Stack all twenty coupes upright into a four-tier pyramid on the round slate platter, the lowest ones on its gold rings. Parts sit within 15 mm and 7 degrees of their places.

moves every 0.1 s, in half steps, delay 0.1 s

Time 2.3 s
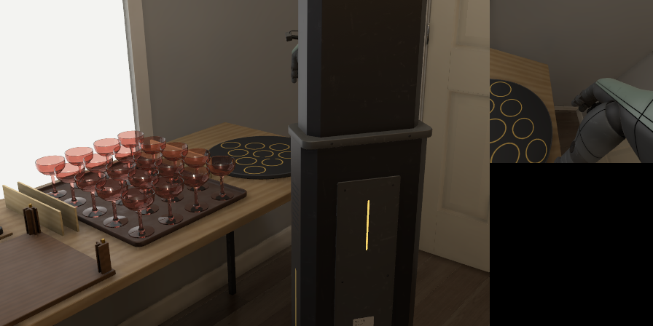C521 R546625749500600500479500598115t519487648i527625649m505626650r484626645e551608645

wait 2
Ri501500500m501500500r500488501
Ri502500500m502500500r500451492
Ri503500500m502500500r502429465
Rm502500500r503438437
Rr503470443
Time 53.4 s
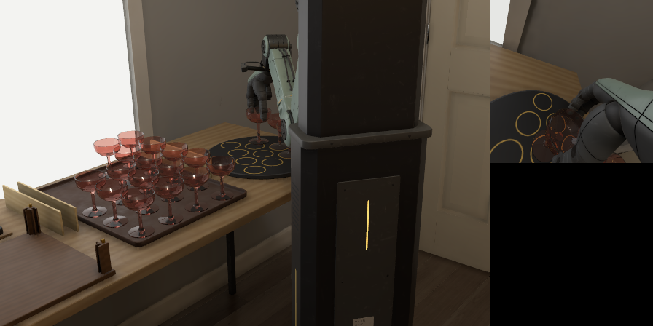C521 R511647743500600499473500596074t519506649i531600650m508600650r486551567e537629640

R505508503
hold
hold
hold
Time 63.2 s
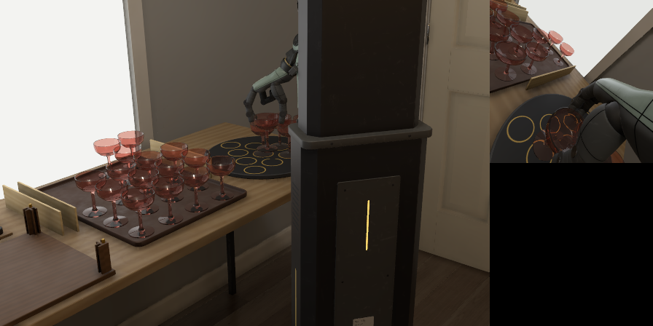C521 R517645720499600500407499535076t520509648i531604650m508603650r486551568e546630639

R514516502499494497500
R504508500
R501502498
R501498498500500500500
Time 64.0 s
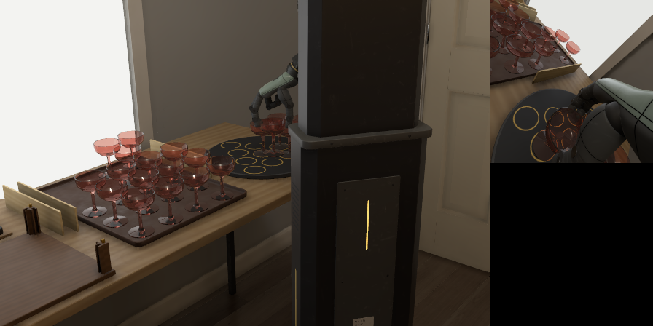C521 R521649721500600500405500531076t520509648i531604650m508603650r486551568e548629639

R500528500
R500526500
R500518500
R500510500
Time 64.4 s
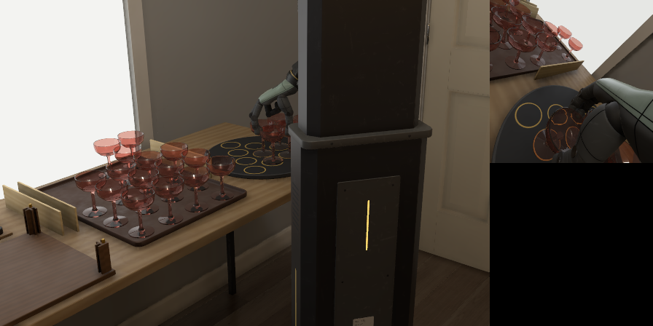C521 R521655721500600500405500531076t520509648i531604650m508603650r486551568e548630637

R501506498
R501502498
hold
hold
R500500500t500507500i500497500m500497500
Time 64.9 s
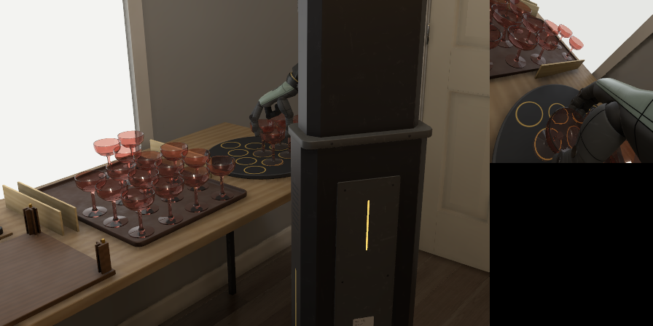C521 R521656721500600500405500531076t520509648i531604650m508603650r486551568e548631636

R500502500t501500500i500500501m500499500
R500500500t500499500i500501500m500501500
Ri500501500
R500498500t500499500i500501499m500501500
R500496500i500502500m500502500
Rt500495500i500505500m500506500r500500501
R500496500t500494500i500506500m500506500r500498505
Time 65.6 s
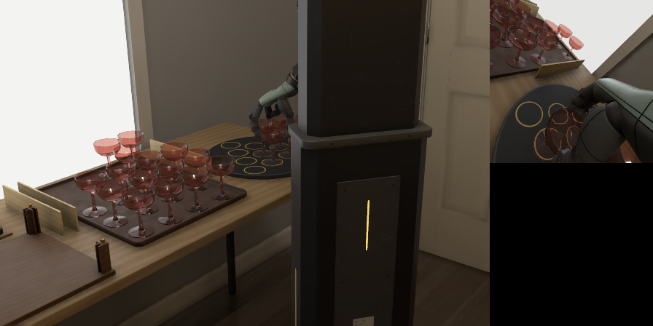C521 R521656721500600500405500531081t520506648i531606650m508605650r486551568e548631637

Rt500496500i500503500r500499506
Rr500499507
Rr500499507
hold
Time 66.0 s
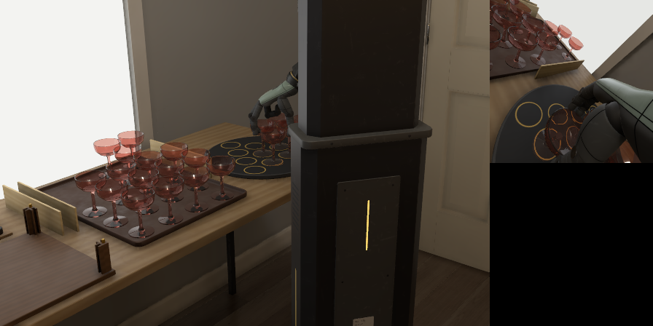C521 R521656721500600500405500531090t520501648i531611650m508610650r487550574e548631637

R500498500
R500486500
R498470499r500500501
R496448500500502500500
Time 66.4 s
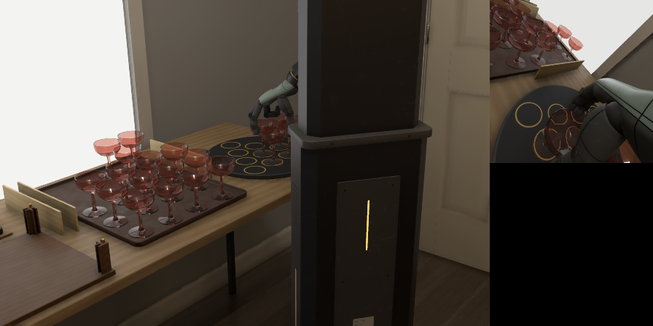C521 R521655721500600500405500531090t520501648i531610650m508611650r487548579e548630637

R488432501500506500500t500499500i500501500m500501500
R466434502500510500500t500498500i500503500m500503500
R441450503500512500500
R418470506500514500500
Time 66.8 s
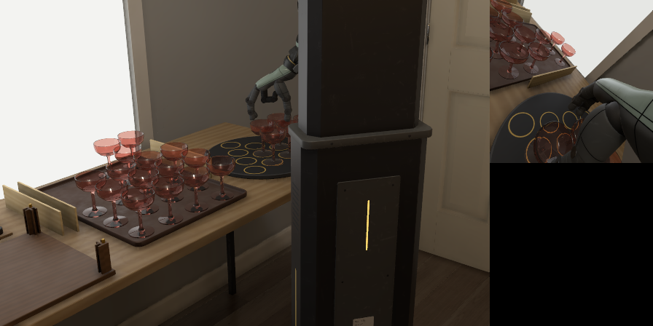C521 R515640721500600500407500536093t520500648i531612650m509612650r487548580e545628642

R402488507500516500500
R393500507500516500500
R391504506502516501500
R393508507501514503500
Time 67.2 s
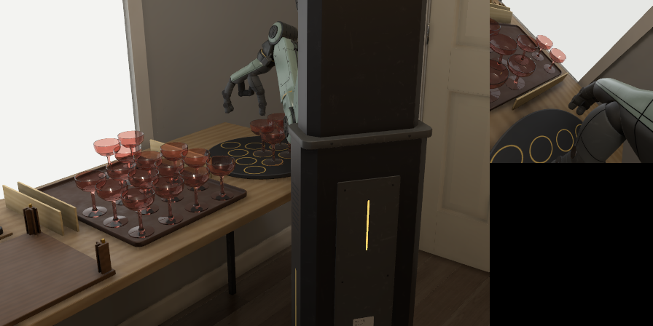C521 R493638722501600500412501547095t520499648i531613650m509613650r487548580e535627642

R393510507501514503500
R393512507502516501500
R391512506502516501500
R391512506502516501500
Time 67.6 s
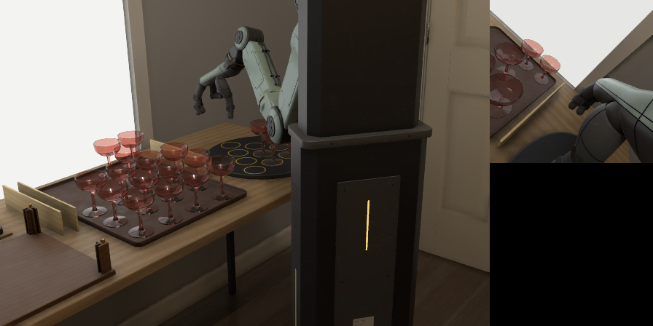C521 R473640724500600500417500556095t520499648i531613650m509613650r487548580e526626642

R393512507502516501500
R393512507502514501500
R393512507502514501500
R393512507501516503500
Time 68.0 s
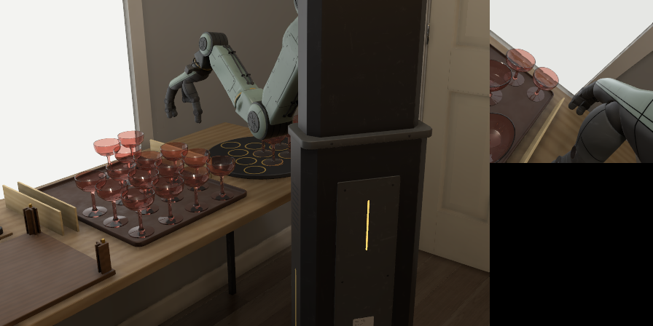C521 R448642725501600500424501565095t520499648i531613650m509613650r487548580e514622643

R393512507501516503500
R392512509502516501500
R395512508502516501500
R409518506502514501500
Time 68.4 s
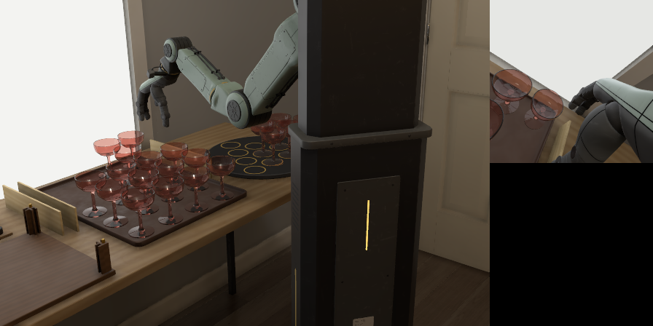C521 R421645727500600499434501575095t520499648i531613650m509613650r487548580e497610645

R427522505504512502500
R454522503504508502500
R478518501502506501500
R493512501
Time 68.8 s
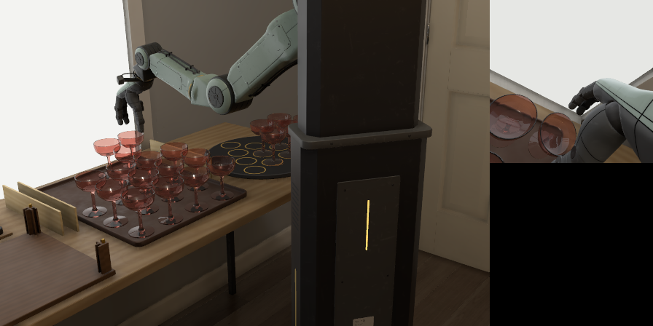C521 R408649727500600500440500580095t520499648i531613650m509613650r487548580e490605646

hold
hold
hold
R501516503t500501500i499499500m500498500
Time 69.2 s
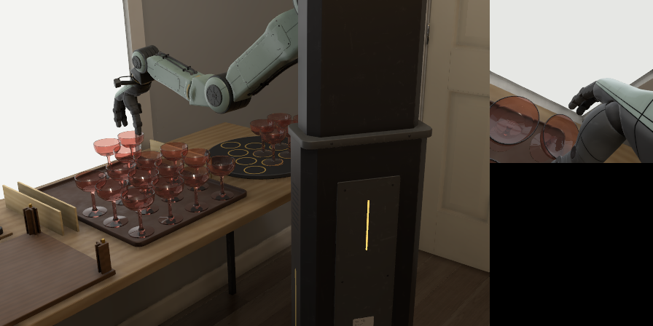C521 R407650727500600500441500581095t520499648i531613650m509613650r487548580e489604646

R501532503t500503500
R501534503t500507500i500495500m500495500
R502526501m500495500
R502514501t499506500i500495500m500495500
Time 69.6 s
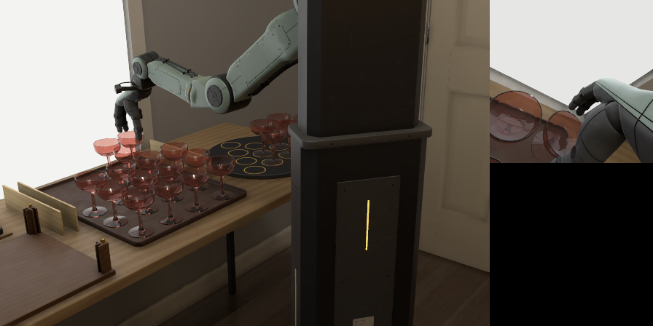C521 R407656728500600500441500581090t520502648i530612650m508611650r487548580e490605646

R500506500t499506500i500495500m500495500
R500502500t500506500i500495500m500495500
R500502500t500501500i500495500m500495500
R500504500t500503500i500499500m500499500
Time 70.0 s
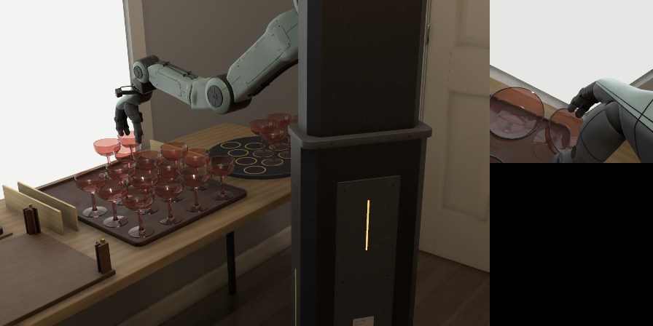C521 R407658728500600500441500581078t519508648i531606650m508605650r487548580e490605646

Rt500508500i500497500m500497500r500500498
R501504498t501515500i499496500m500496499r500500496
Rt501515500i499494500m500495499
R500504500t501515500i499493500m500493499r500500496
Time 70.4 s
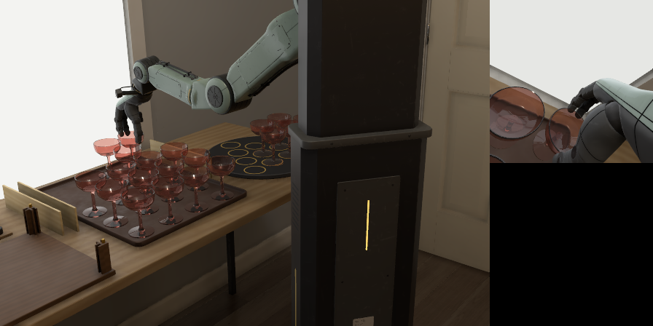C521 R407658728500600500441500581077t519509648i531605650m508605650r487548577e490605646

Rr500500497
Rr500500497
Rr500501497
hold
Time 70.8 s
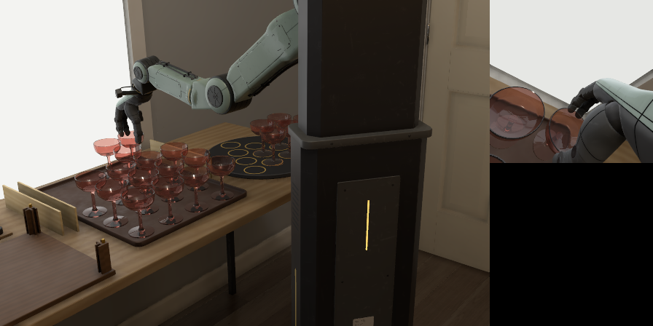C521 R407658728500600500441500581076t519509648i531605650m508604649r487549573e490605646

R500494500r500501497
R502480501
R500458500499504502500r500501497
R500436500499508502500
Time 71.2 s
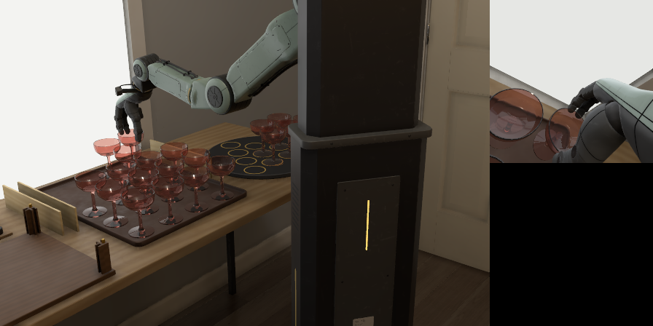C521 R407655728500600500441500581076t519509649i531605650m508604649r487550570e490605646

R504416502500514500500
R510410502500518500500r500501499
R524420509500522500500
R542438515501524498500
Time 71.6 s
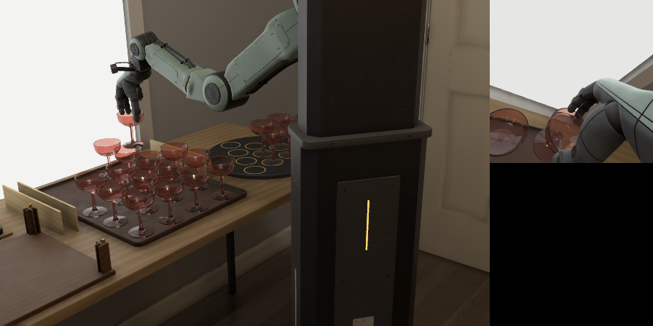C521 R409638728499600500451499587076t519509649i531605650m508604649r487551568e488603646

R564462524499526497500
R584482528498526499500
R595498534500526500500
R600504536500526500500
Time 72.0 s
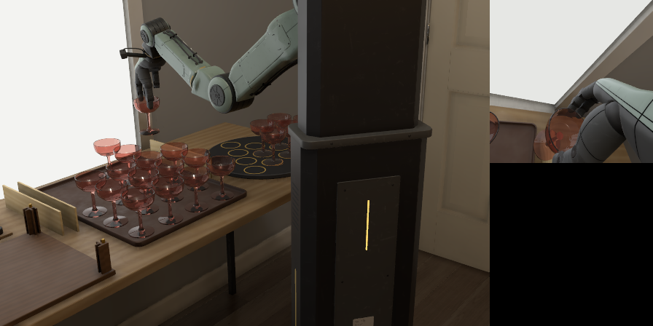C521 R424631734499600500469499595076t519509649i531605650m508604649r487551568e491605647

R603508535498526499500
R603508535499526497500
R600506536499526497500
R602506537501526498500
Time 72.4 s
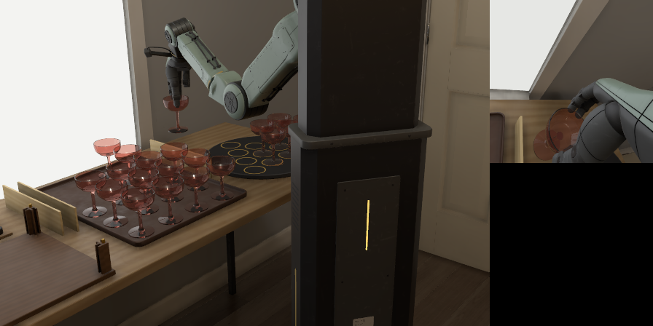C521 R449633743499600500492500600076t519509649i531605650m508604649r487551568e503611650

R603508535500526500500
R601510534500526500500
R599514533501526498500
R598518535499526497500
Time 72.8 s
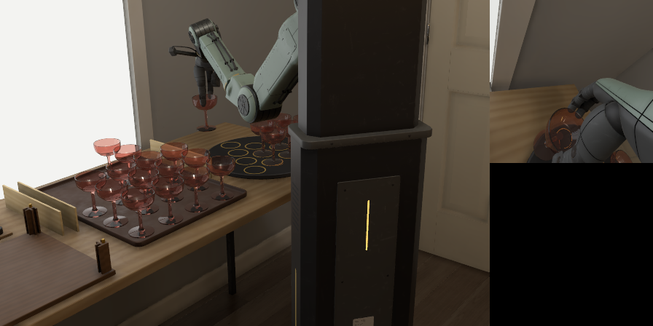C521 R469635750499600500509500600076t519509649i531605650m508604649r487551568e510613651

R598522535498526499500
R598524535500526500500
R594530531501526498500
R584530528501524498500
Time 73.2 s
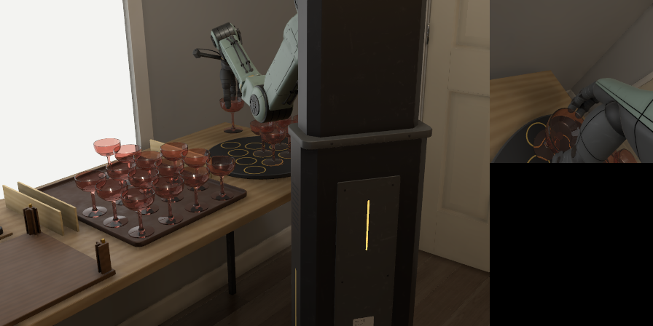C521 R491640758499600500529501596076t519509649i531605650m508604649r487551568e518615654

R569528523501520498500
R551526518501518498500
R532522511501512498500
R517514506502506501500
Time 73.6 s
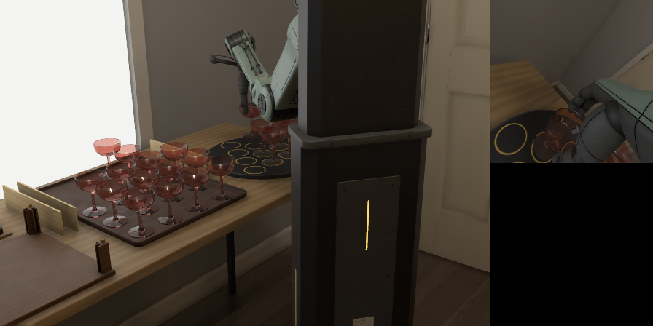C521 R505647763500600500543500590076t519509649i531605650m508604649r487551568e523615656

R506506501500504500500
R500500500
hold
hold
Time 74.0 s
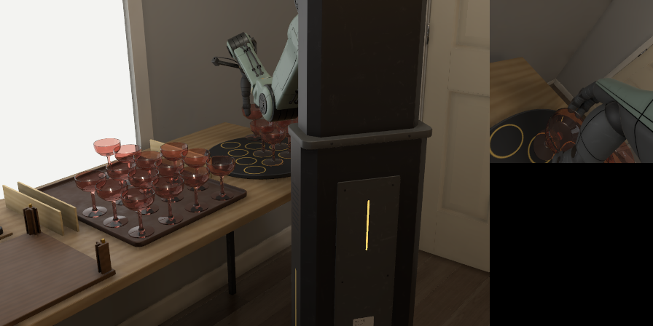C521 R506648763500600500546500589076t519509649i531605650m508604649r487551568e523615656

R499514497
R499528497
R499530497
R500524500
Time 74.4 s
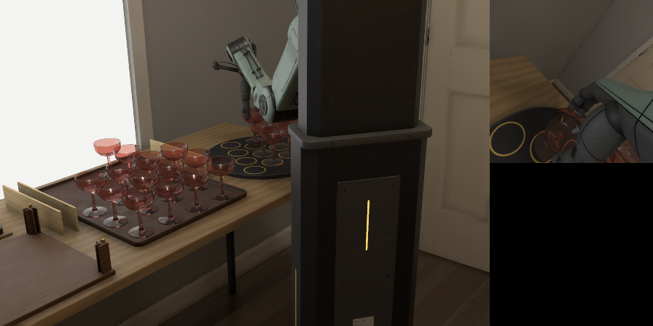C521 R506652763500600500545500589076t519509649i531605650m508604649r487551568e524616655

R500518500
R500512500t499514499i500493500
hold
hold
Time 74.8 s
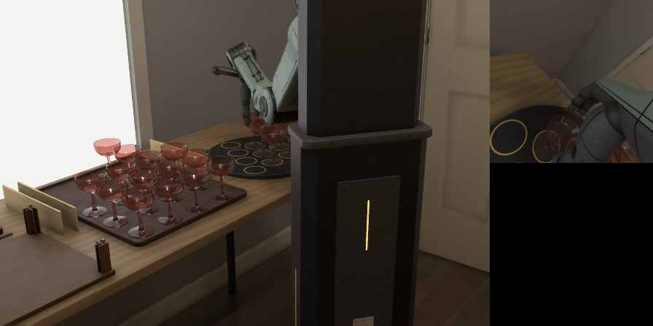C521 R506656763500600500546500589076t519509649i531605650m508604649r487551568e524616654

hold
R500504500t501511500i500495500m500495500
Rt501504500i500498500m500498500
Rt501500500i500501500m500501500
R500502500t500499500
R500500500t500499500i500501500m500501500
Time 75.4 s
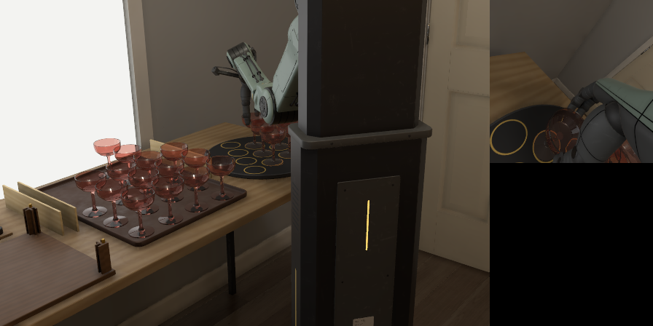C521 R506656763500600500545500589078t518508648i531605650m509605649r487551568e524616654

R500498500t500499500i500501500m500501500
R502496501t500497500i500503500m500503500
Rt500493500i500506500m500506500r500499503
Rt501495500i500504500m500504500r500498507
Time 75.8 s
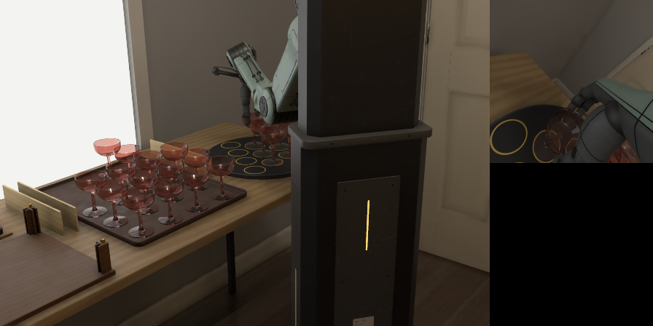C521 R506656763500600500545500589081t518506648i531607650m509607649r487551568e524616654

R500498500r500497508
Ri499499500r500498508
hold
R500498500r500500503
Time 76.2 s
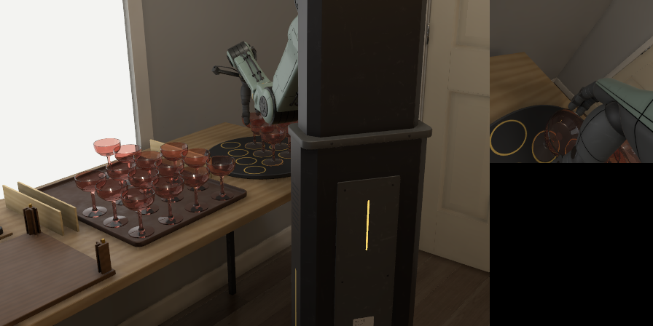C521 R506655763500600500545500589090t519502648i531611650m509611649r487548576e524616654

R500488500r500500502
R498472499500498500500
R495452496
R490436493500496500500i500501500
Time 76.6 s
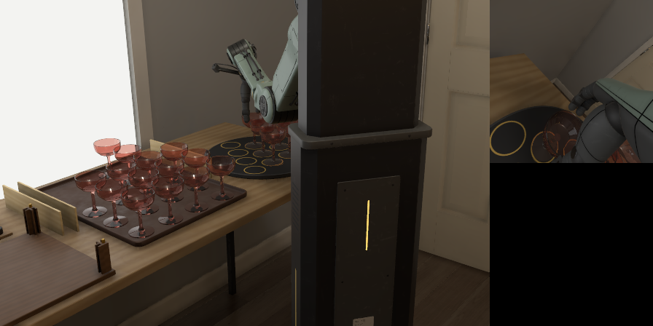C521 R506652763500600500545500589090t519501648i530610650m509611649r487548579e524616655

R474440481500492500500t500497500i500503500m499503500
R455454468500490500500
R435474454500488500500
R422488445500488500500
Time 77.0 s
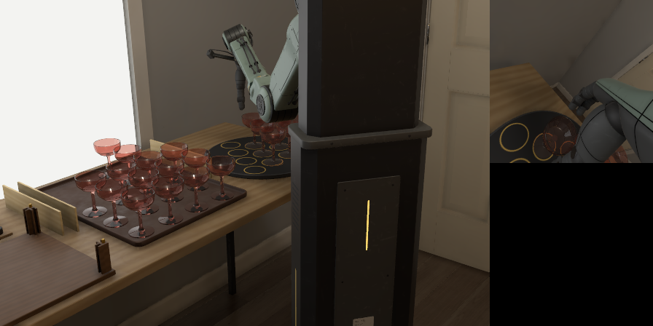C521 R501640759500600500540500591094t519499648i530613650m508613649r487548580e521615654

R420500440498488499500
R418504439498488499500
R417506441500488500500
R419508442500488500500
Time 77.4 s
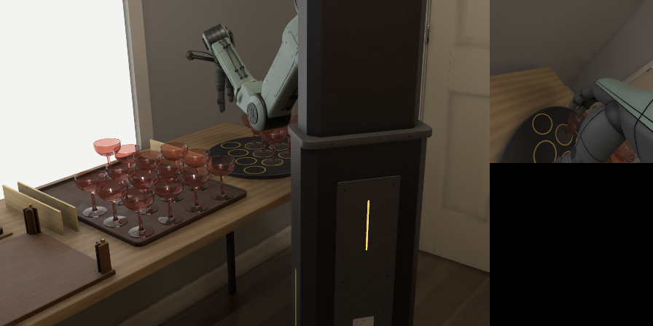C521 R483639746500600501532499595096t519498648i530613650m508614649r487548580e515619647

R417508441497488501500
R418510439497488501500
R418510439500488500500
R419510442500488500500
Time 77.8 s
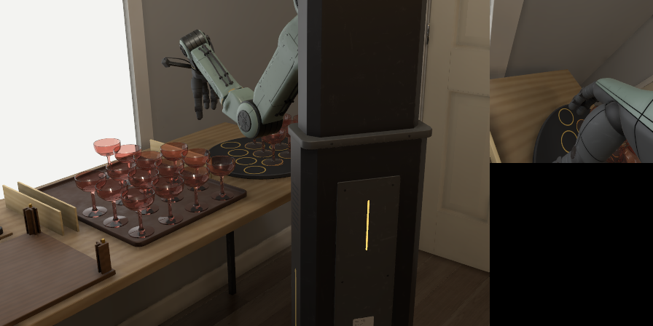C521 R465641732500600500523500597096t519498648i530613650m508614649r487548580e509621640

R417508441499488502500
R417510441499488502500
R417510441499488502500
R419508442500488500500
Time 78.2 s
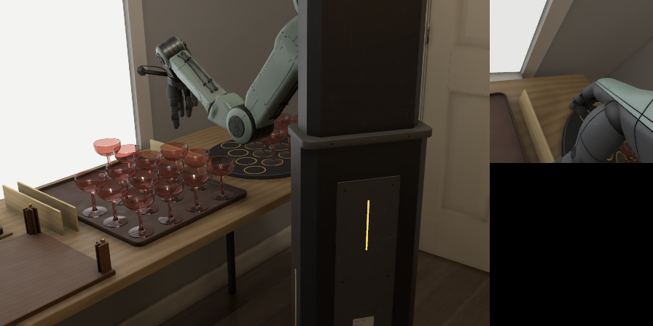C521 R446643719500600501514499599096t519498648i530613650m508614649r487548580e502622633

R420508440500488500500
R418510439497488501500
R417510441497488501500
R421510443499488502500
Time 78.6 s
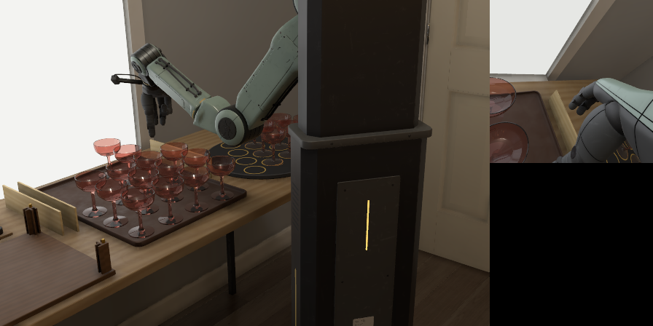C521 R428645705500600500505500600096t519498648i530613650m508614649r487548580e495620628

R433514451499490502500
R446520459500490500500
R465520475500492500500
R484516488499496502500
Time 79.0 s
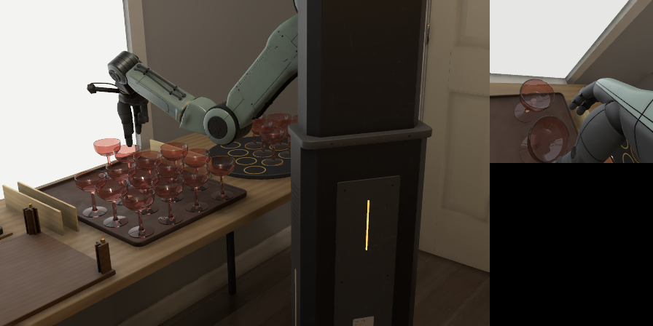C521 R412649693501600500496500600096t519498648i530613650m508614649r487548580e488618623

R495508496
R501504498
hold
hold
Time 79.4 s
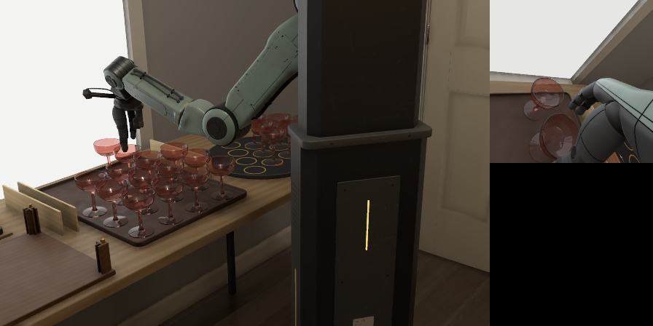C521 R410651693500600500495500600096t519498648i530613650m508614649r487548580e489618622

R499516502t501502500i500498500m500498500
R499532502t501504500i500497500
R501532503t500507500i500494500m500495500
R502524501t500507500i500494500m500494500
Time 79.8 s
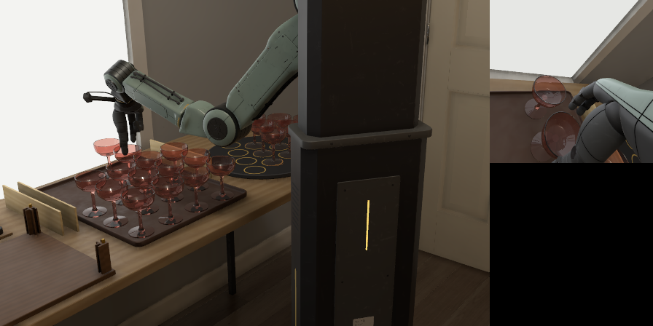C521 R410654693500600500495500600092t519500648i530612650m508612649r487548580e489619622

R500514500t500507500i500494500
R500506500t500506500i500494500m500495500
R500502500t500506500i500494500m500495500
R500502500t500500501i500499500m500495500
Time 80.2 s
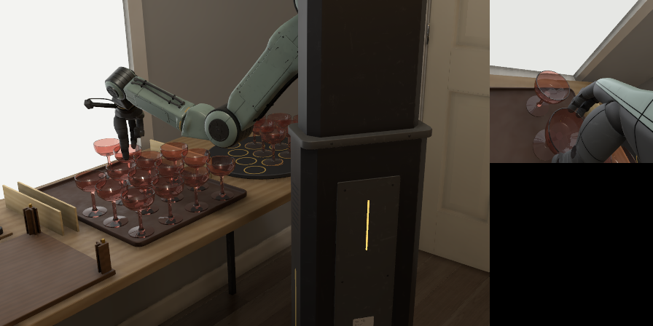C521 R410658693500600500495500600079t519507648i530605650m508606649r487548580e490619622

R500502500t500502500i500498500m501500500
R500504500t501508500i500496500m500499500r500500499
Rt501514500i500494501m500497500r500500496
R500504500t501516500i500493501m500494500
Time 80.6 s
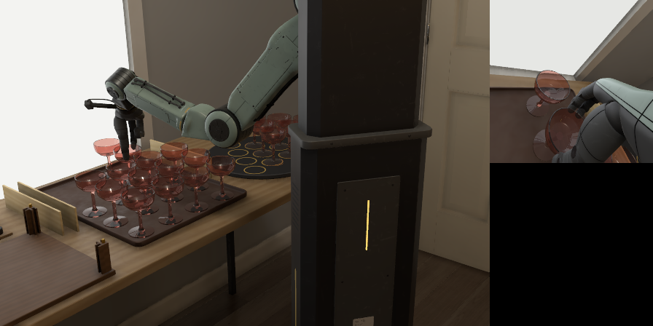C521 R410658693500600500495500600077t519508648i531604650m508605649r487548579e490619622

R500504500t501514500r500500496
Rt501514500i499491500m500493500r500500497
Rr500500497
Rr500500497
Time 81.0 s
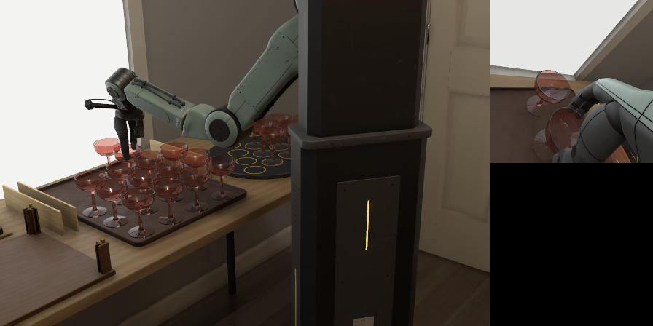C521 R410658693500600500495500600076t519509649i531604650m508604650r487548574e490619622

R500502500i499492500r500501497
R500494500
R500480500m500495499r500501497
R500458500
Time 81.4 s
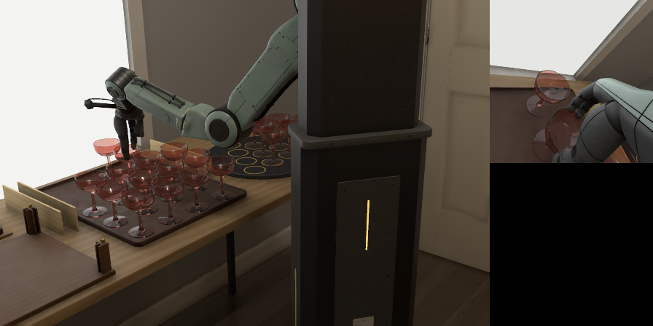C521 R411658693500600500495500600076t519509649i531604650m508604650r487549571e490619622

R500438500500498500500
R504420502500496500500r500501498
R510410507501496498500
R524410516501496498500
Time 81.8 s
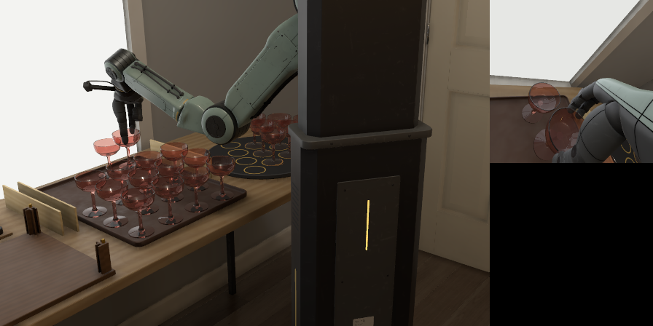C521 R411643693500600500493500600076t519509649i531604650m508604650r487550568e488617623

R537418524500496500500t502514500r500502499
R553434534500496500500
R566450542500494500500
R576466549498494499500
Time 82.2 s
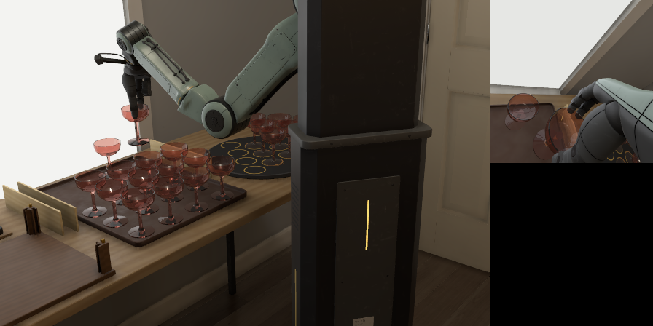C521 R420627699500600501489499599076t520509649i531604650m508604650r487552567e488615628

R583478554498496499500
R586492556500496500500
R586500556501496498500
R586506556501496498500
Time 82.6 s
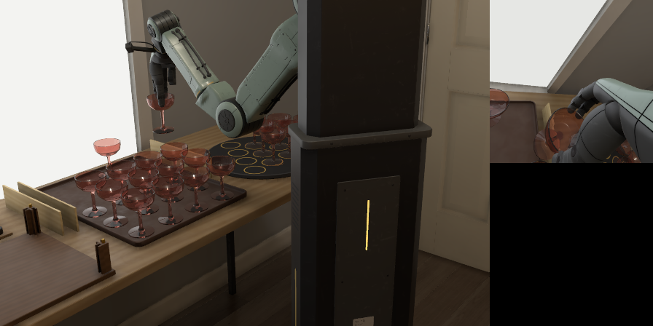C521 R439623711500600500485500599076t520509649i531604650m508604650r487552567e496618635

R585514555500496500500
R583522554500496500500
R583528554501496498500
R582536552501494498500
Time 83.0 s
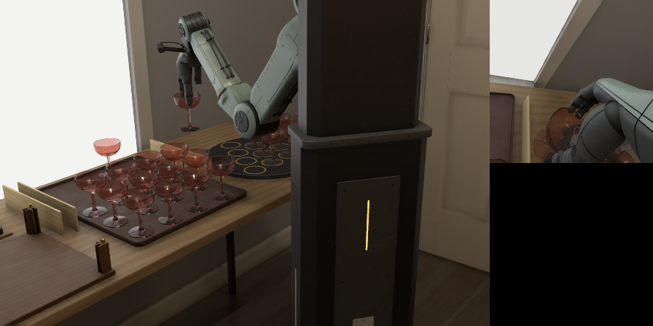C521 R457627724500600500482500598076t520509649i531604650m508604650r487552567e507621639

R580538551
R580540551502496501500
R579540553502496501500
R576542549500496500500
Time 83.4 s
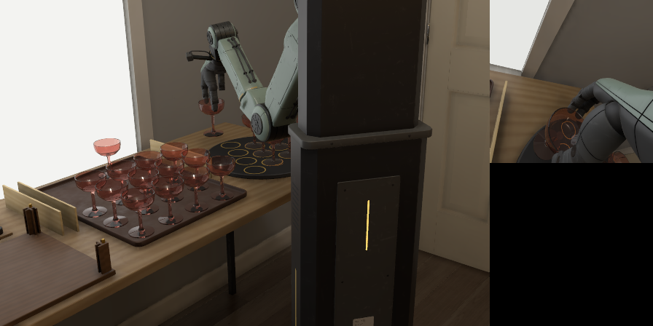C521 R475636736500600500478500598076t520509649i531604650m508604650r487552567e518624642

R570542544500496500500
R558540536502496501500t500515499
R542534529
R525524516501498498500
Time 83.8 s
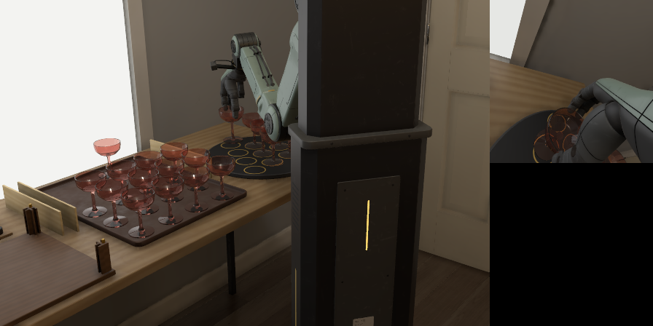C521 R489645745500600500475500597075t520509649i531604650m508604650r487552567e527625643

R512516508
hold
R500500500502500501500
R500498500
